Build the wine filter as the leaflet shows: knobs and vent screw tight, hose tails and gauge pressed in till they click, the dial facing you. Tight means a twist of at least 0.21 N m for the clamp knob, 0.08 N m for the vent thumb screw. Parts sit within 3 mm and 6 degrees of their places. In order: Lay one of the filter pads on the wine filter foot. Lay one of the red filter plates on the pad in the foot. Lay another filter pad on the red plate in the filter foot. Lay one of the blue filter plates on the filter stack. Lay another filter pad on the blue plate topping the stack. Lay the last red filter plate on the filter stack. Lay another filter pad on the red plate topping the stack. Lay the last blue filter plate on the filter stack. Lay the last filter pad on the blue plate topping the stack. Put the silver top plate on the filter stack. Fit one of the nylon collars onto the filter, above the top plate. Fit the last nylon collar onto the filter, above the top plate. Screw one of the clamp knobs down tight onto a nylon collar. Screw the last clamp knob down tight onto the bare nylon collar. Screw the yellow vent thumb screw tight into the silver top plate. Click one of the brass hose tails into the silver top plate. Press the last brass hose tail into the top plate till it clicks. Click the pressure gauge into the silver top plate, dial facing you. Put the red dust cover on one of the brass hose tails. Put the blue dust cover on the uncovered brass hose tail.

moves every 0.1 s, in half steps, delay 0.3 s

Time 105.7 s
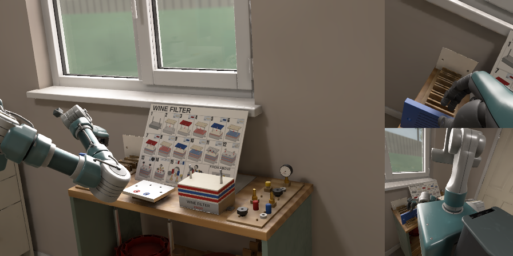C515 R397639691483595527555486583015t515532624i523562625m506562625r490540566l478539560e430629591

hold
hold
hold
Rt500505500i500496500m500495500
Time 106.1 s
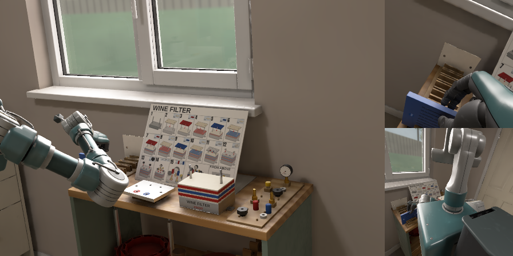C515 R397644692483595527555486583015t515532624i523562625m506562625r490540566l478539560e429632589

hold
Rt500505500i500496500m500495500
Rt500501500i500496500m500499500
Rt500504499i500499500m500498499
Rt501511497i499497499m500495498r500500498l501501498
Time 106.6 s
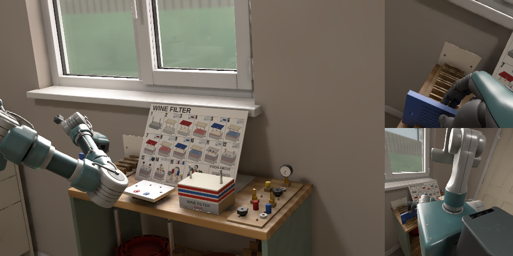C515 R397645691483595527555486583009t515535625i524559625m506559625r490540566l478539560e429632589

Rt502517494i499494498m499493497r500500497
Rt502518493i499493497m499492496r500500497l501500497
Ri499491497m499490496r500500497l500500497
Rr500500497
Rr500500497l500500498
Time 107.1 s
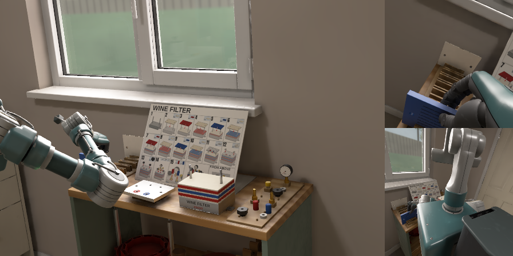C515 R397645692483595527555486583006t515537625i524558625m507558625r490541564l479540558e429632589

Rt502518494i498492497r500500497l501501498
hold
R497492499r500501497l500501498
R497476499
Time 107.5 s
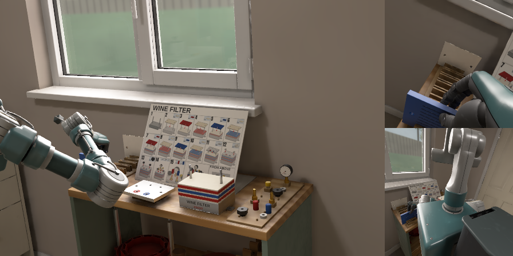C515 R397645691483595527555486583005t515537624i524557625m506557625r490540561l479540555e429632589

R496462501
R496458501r500501499l500501498
R501460497497494492500e519468514
R507462493492482477500
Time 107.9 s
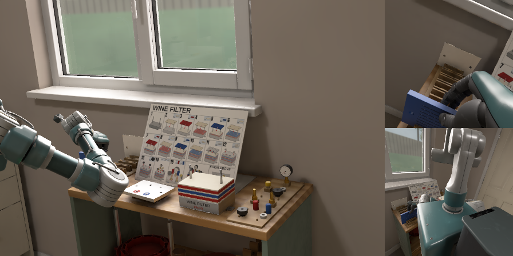C515 R397643691483595527555486583005t515537625i524557625m506557626r490541558l479541553e429631590

R521462481486472461500r499501499
R538460468481464450500
R552458456478460445500
R560462449477458443500
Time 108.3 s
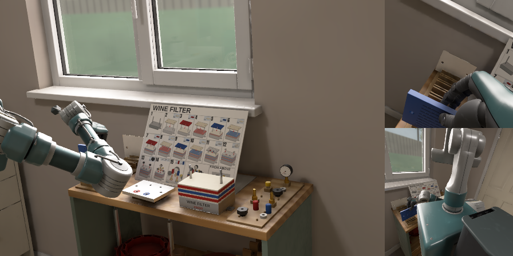C515 R398634691488596524549484586005t515537625i524557625m506557626r490542557l478542551e433625593

R563468447475458444500
R566470447474458445500
R567474446474458445500
R567478446474458445500
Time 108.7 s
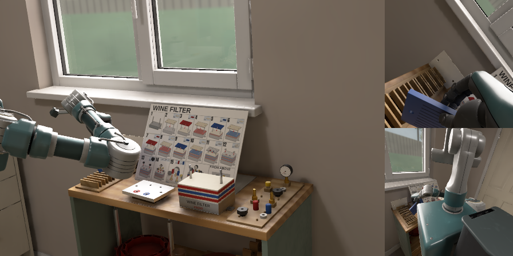C515 R410626682522597512516485598005t515537625i524557625m506557626r490542556l478542551e442609588

R569482445471458445500
R571484444469458446500
R572490443468458447500
R575494439467458450500e496462414
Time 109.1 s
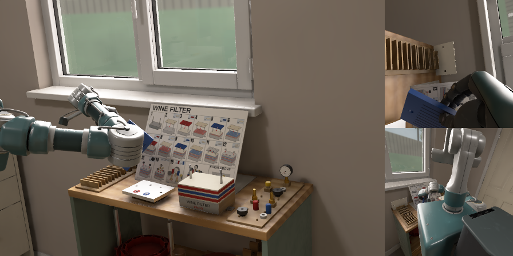C515 R427621670556583507482504598005t515537625i524557625m506557626r490542556l478542551e447597575

R578498437467458450500e488468410
R581502435466458448500e481480409
R583510433464458449500e476484408
R586514431463458450500
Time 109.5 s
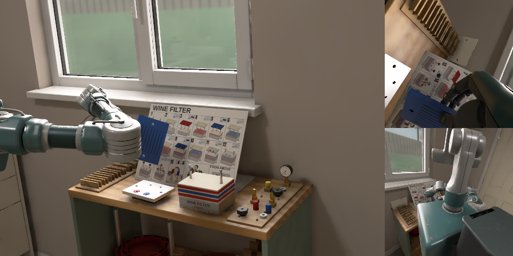C515 R444618658580558513460536584005t515537625i524557625m506557626r490543556l478542551e448588559

R590518426461458451500
R594524424461458451500
R593530422459458453500
R591536423458458454500
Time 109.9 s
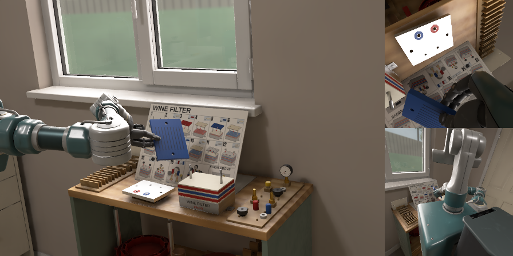C515 R463619644590532529457569557005t515537625i524557625m506557626r490543556l478542551e443584539

R580538433460462457500t501518493r500501500
R563538447463466462500
R539532465471472471500
R517526482481482482500
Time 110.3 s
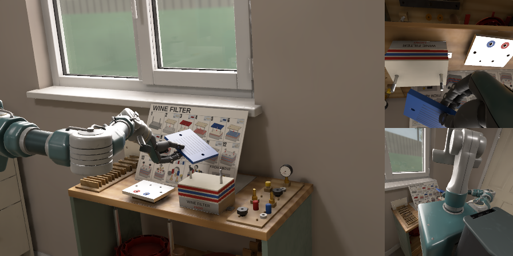C515 R483624628585513551473594522005t515537625i524557625m506557626r490542556l478542551e435584523

R504518495491492489500
hold
hold
hold
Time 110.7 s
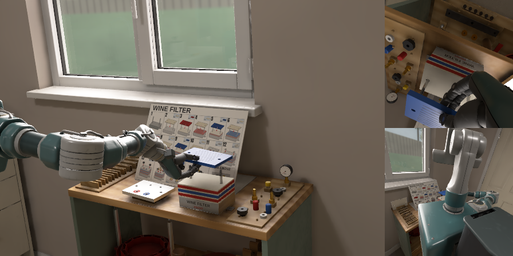C515 R493632621575507566492600498005t515537625i523557625m506557625r490543556l478542551e431585518

hold
R496502501
R497508499499498498500
R500514500496498498500
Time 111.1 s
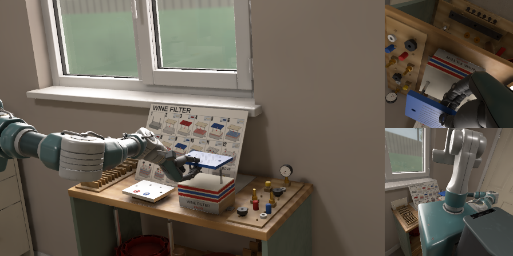C515 R493633621574507566494600497005t515537625i523557625m506557625r490543556l478542551e431585518

R500516500
R497518499
R497516499
R497514499
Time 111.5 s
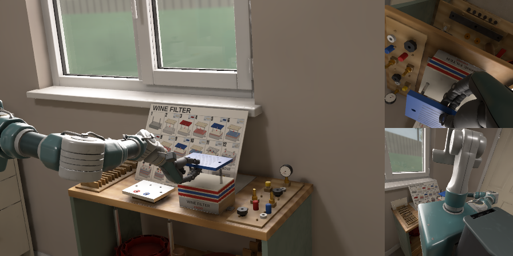C515 R493635620574507567494600496005t515537625i523557625m506557625r490543556l478542551e431586519

R496514501
R496516501
R498514501
R498510501
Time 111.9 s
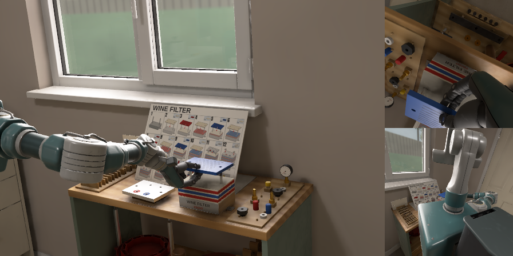C515 R493638620574507567494600495005t515537625i523557625m506557625r490543556l478542551e432587519

R497508499
hold
hold
hold
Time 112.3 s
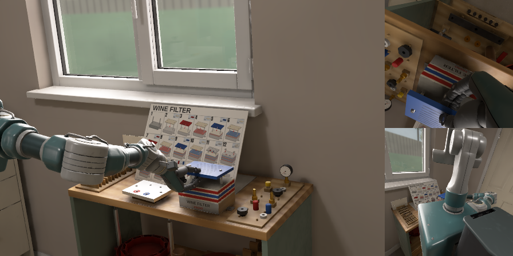C515 R493642620574507567494600495005t515537625i523557625m506557625r490543556l478542551e432588520

R497500502497500502500t500509497i499497499m500495498
R497502502493500504500t500501500i500499500m500499500e505490504
R499500503491500508500t500499500i500501500m500501500e508484509
R498498501489500512500t500499500i500502500m500502500
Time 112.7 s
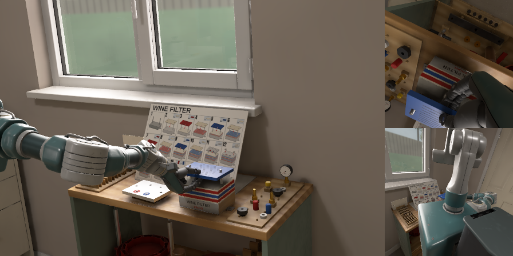C515 R493642620574507567494600495005t515537625i523557625m506557625r490543556l478542551e432588520

R495500496t501499500i500503500m500502500
R491502489t501498499i500504500m500503500
R485504481t501497499m500505500
R482504476i500501500
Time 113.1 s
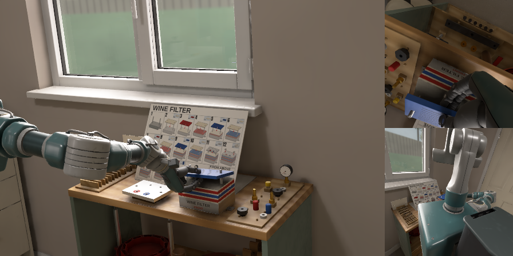C515 R493643620573516566489599489009t514534625i523557625m506558626r490543556l478542551e434585522

R479502475502504503500
R473496482508510509500
R458484506522522519500r500499502l500499501
R439476535535536527500i500501500m500499499r500498503l500498504
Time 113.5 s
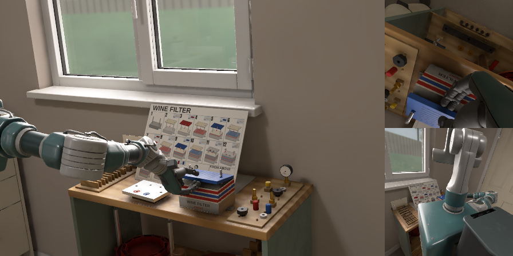C515 R491644617573517566487598488016t515531624i523561625m506563626r490543556l478542551e432585519

R422468563541544533500r500497505l500499503
R411466580541546537500m500499500r500499506l501499505
R405466589541546537500t500501500r500499504
R403470593541544540500r500500504l500500503
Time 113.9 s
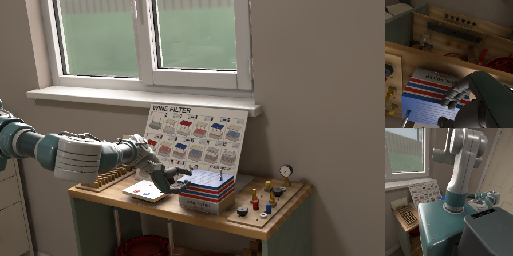C515 R483641617581519556474596506016t515531624i523561625m506563625r490542558l478541552e430585517

R405474596542544542500l500500502e545516595
R409478598540544543500r500500502
R413482600539544544500l501500501
R418488602539544544500l501500501
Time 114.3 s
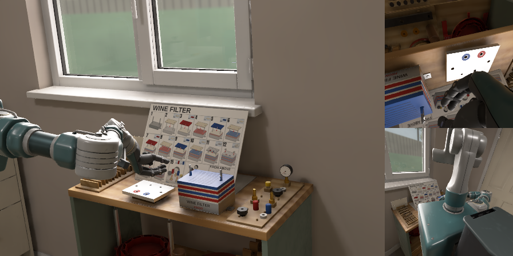C515 R464635634589530534457579543016t515532624i523562625m506562625r490540564l478540557e439589531

R424490603537544545500
R432492604538544547500l500499501
R440496609536542548500e492542608
R448500613536542548500e484542604
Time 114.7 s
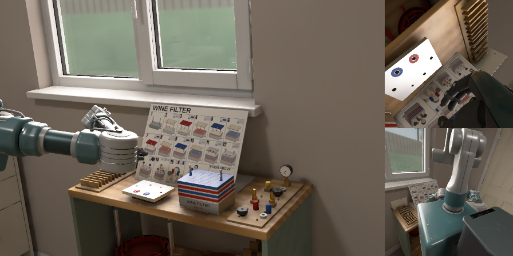C515 R446632655584551516456548576015t515532624i523562625m506562625r490540566l479540559e446595556

R457500617535542549500
R467502620533540550500
R477502625533538550500
R485504627533538550500
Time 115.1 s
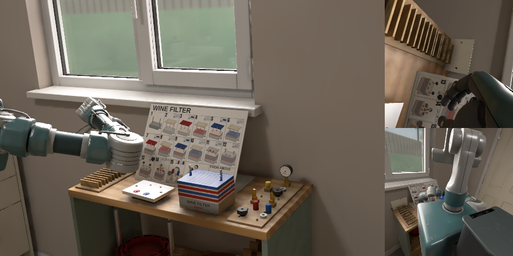C515 R432632678566575508474513596015t515532624i523562625m506562625r490540566l478539560e445604580

R495504630532538548500
R504504629530538550500
R514504630529536551500
R519504627527536549500e448486582
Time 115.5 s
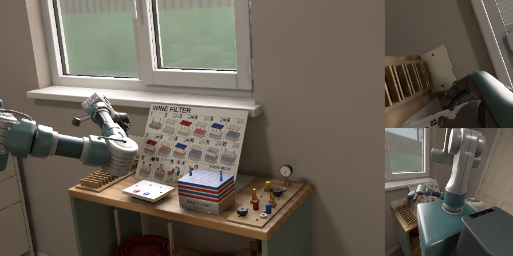C515 R426634704536593511504486599015t515532624i523562625m506562625r490540566l478539560e436613601

R521504608525532546500e465466566
R521502582524528540500e477464549
R516508547516518525500e489476527
R510514519509510511500e497490509
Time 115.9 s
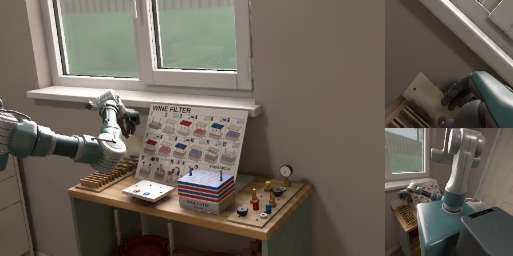C515 R426635733504597524539476589015t515532624i523562625m506562625r490540566l478539560e424615620

R506510506
hold
hold
hold
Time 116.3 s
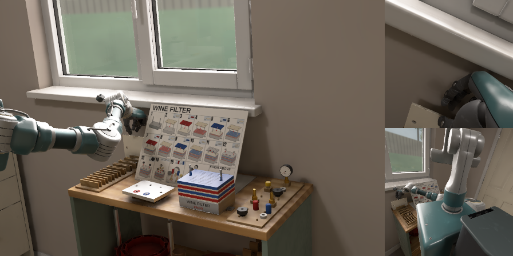C515 R429636745488593535556477580015t515532624i523562625m506562625r490540566l478539560e420610626

hold
hold
R501498497
hold
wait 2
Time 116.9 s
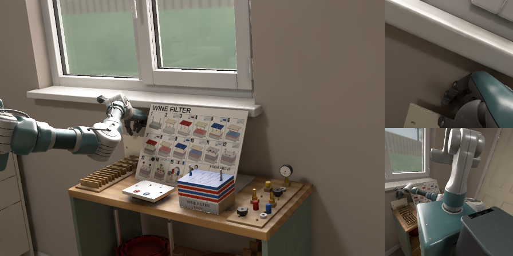C515 R429637746489593536556476579015t515532624i523562625m506562625r490540566l478539560e420610626

R502506499
R508516497501500502500e505496497
R508526497e507494496
R503528498e508490497
R499526498e504492499
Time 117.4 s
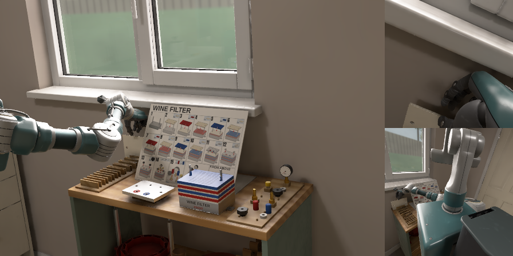C515 R430637745489593536556476579015t515532624i523562625m506562625r490540566l478539560e420610626

R499518498e503494501
hold
hold
hold
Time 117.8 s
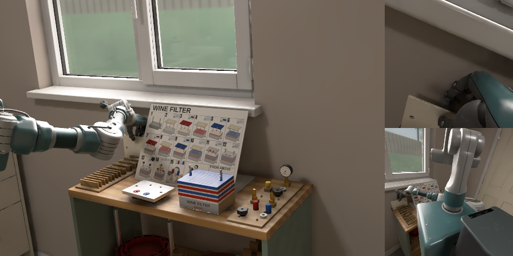C515 R431643745488593536556477579015t515532624i523562625m506562625r490540566l478539560e422609625

Rt500504500i500497500m500495500
hold
Rt500504500i500496500m500494499
Rt500504500i500496500m500494499
Ri500496500m500495500
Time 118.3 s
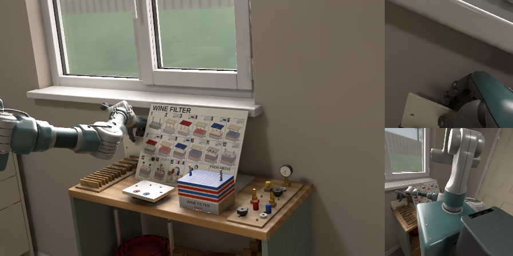C515 R431644745488593536557477579014t515533624i523561625m506561626r490540566l478539560e422608625

Rt500504500i500496500m500496500
Rt500499500i500496500m500501500
Ri500496500
Rt500505499i500499500m500497499
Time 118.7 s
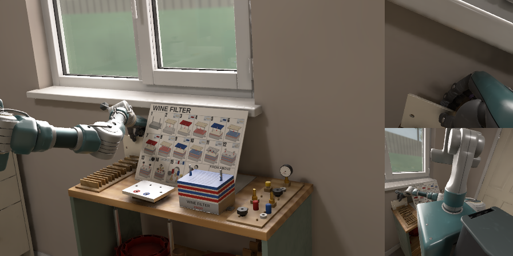C515 R431644745488593536557477579003t515537624i523556625m506554625r490540566l478539560e422608625

Rt501512497i499498499m500494498r500500498l501501498
Rt501516495i499496498m499492497r500500497
Ri498494497r500500497l501500497
Rt501514495i498493497m499491496r500500497l501500497
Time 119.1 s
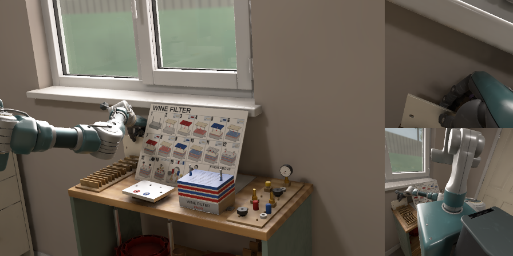C515 R431644745488593536556477579002t515536625i524553626m506554625r490540566l478539560e422608625

R499500498r500500497
Rr500500497l500500498
Rr500500497l500500498
hold
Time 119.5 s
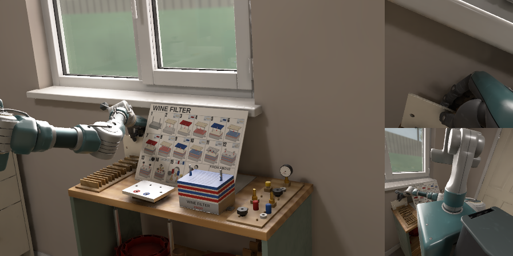C515 R431644745488593536556477579000t515539624i523554625m506553625r490540562l479539556e422608625

R497492499r500501497l500501498
R497476499e508474502
R497462499
R499456498r500501499l500501499
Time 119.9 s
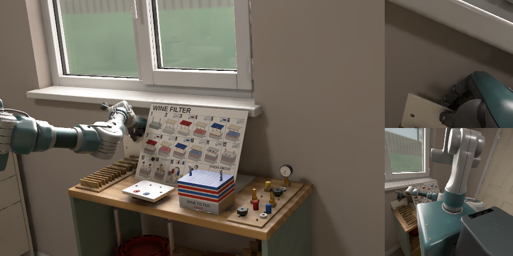C515 R431644745488593536556477579000t515539624i523554625m507553626r490540559l479540554e422608625

R484460487
R462460468
R443460439r499501499l500501499
R431456416
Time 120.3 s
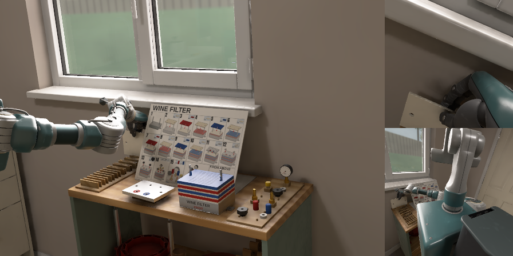C515 R431638745488593536557477579000t515539624i523554625m507553626r490541557l478541552e424604625

R431450399496494491500
R440450391488484474500e544470443
R455454388478474459500e544444447
R472462389471466449500e541432449
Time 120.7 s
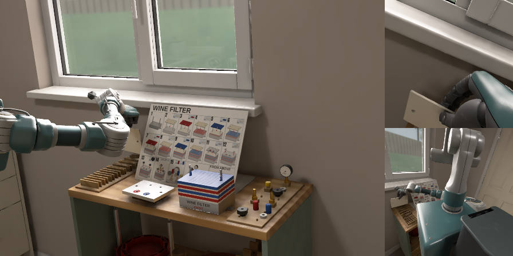C515 R421630733488592536557476579000t515539624i523554625m507552625r490542556l478542551e431605616

R493468395469462446500e538428444
R511476400468460444500
R524482403467460445500
R536488405465458447500
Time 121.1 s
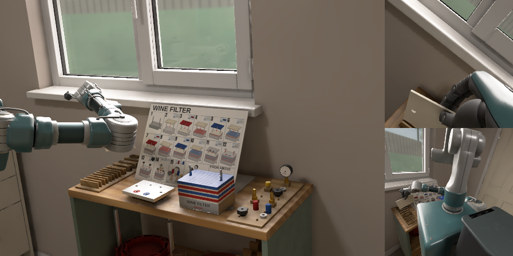C515 R412620709509597524535474590000t515539624i523554625m507552625r490542556l478542551e440595604

R548490406465458447500
R558494409466458448500
R566500411464458449500e509458408
R573504414463458450500e504464404
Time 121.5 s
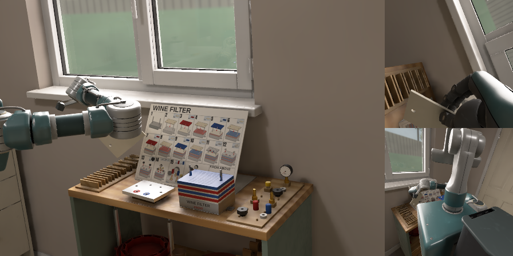C515 R419616688542590511499488599000t515539624i523554625m507552625r490542556l478542551e446582591

R578506415464458452500e498474398
R584508413464458452500
R589510413462458453500
R593514415461456456500
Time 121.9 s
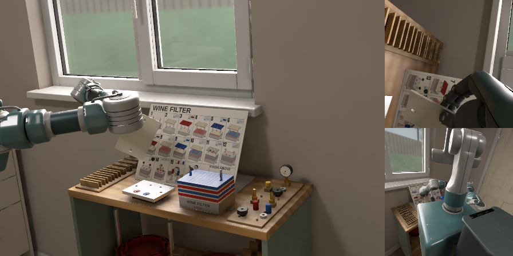C515 R434615668570571509469519593000t515539624i523554625m507552625r490542556l478542551e448574571

R596518417461456456500
R596520417460456457500
R596520420458454458500
R597522422458454458500e465504425
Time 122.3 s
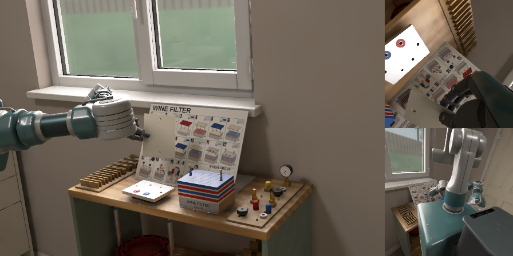C515 R454617650586548519455554571000t515539624i523554625m507552625r490542556l478542551e446572549

R592528425459452460500e467506438
R585532430458452461500
R570534439460456464500
R552536456463460469500
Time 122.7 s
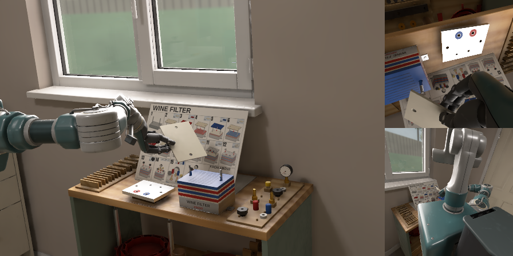C515 R476621634588529538458583536000t515539624i523554625m507552625r490542556l478542551e439573531

R533534474470468477500
R514530488480480484500
R501520497490490492500
R497508499
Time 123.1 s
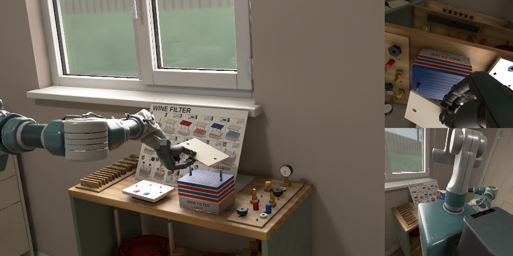C515 R491628622578520559475597499000t515539624i523554625m507552625r490542556l478542551e434576522

hold
Rt500514495i500494498r500501500
hold
hold
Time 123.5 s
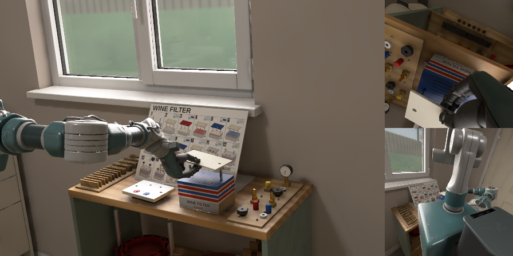C515 R493633621573520565483598488000t515539624i523554625m507552625r490542556l478542551e434577522

R497498502
R495496503
hold
R497498502502500499500
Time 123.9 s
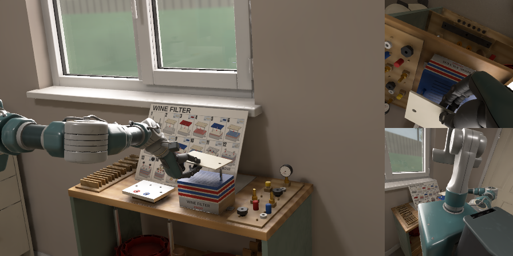C515 R493633620573520565483598488000t515539624i524553625m507552625r490543556l478542551e434577522

hold
hold
R497502499499500498500
R497506499495500496500
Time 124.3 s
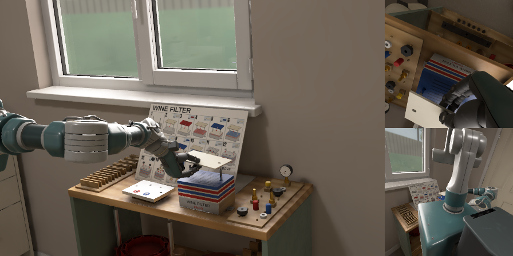C515 R493633621573520565483598489000t515539624i524553625m507552625r490543556l478542551e434577522

R499510498491500494500
R499512498490498492500
R499514498493498493500
R499516498494500494500
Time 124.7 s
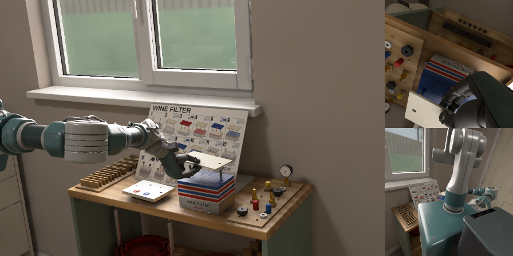C515 R493633621574520565485598488000t515539624i524553625m507552625r490543556l478542551e434577523

R497516499495500496500
R498516501
R497516499
R497514499
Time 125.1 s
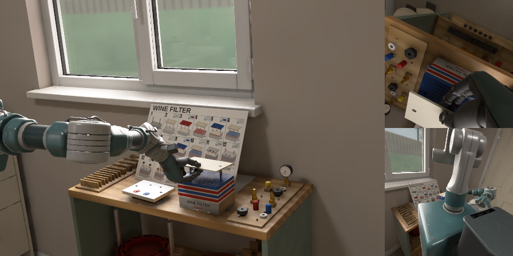C515 R494637620574520564489598482000t515539624i524553625m507552625r490543556l478542551e435578524

R497510502
R497508502
hold
hold
